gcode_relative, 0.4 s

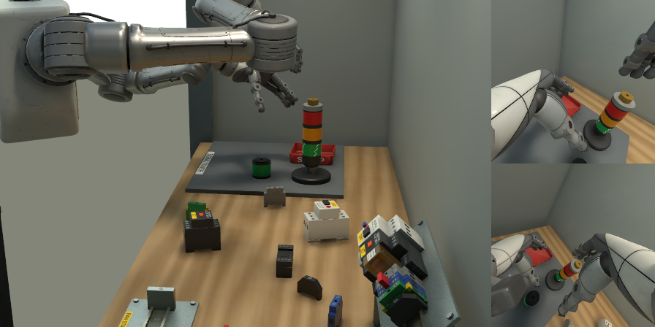R 638 -13 303, 0 0 -100, 99 -15 0, 103, tips 9 -9 133, 25 110 136, 6 111 135, -11 112 131. L 687 45 196, 23 -66 -72, -94 -33 0, 102, tips 9 7 134, 25 -110 136, 6 -112 135, -11 -112 131. Base. Camera -206 -1614 656, 41 85 -32, 90 -44 -1

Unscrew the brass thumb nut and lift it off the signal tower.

T1 G91 G1 X63.9 Y-42.9 Z-32.3 A-0.1 B0.0 C-2.7 S75.2
T1 M100 (thumb) 2.6 13.8 -0.2
T1 M100 (index) -0.2 -10.3 -0.8
T1 M100 (middle) 0.0 -13.8 0.0
T1 M100 (ring) 0.1 -13.6 0.0
T2 G91 G1 X17.0 Y-51.5 Z-54.5 A0.0 B0.0 C0.0 S73.0
T2 M100 (thumb) 2.5 -14.0 0.0
T2 M100 (index) -0.2 10.8 -0.8
T2 M100 (middle) -0.1 14.2 0.0
T2 M100 (ring) 0.1 14.0 0.0
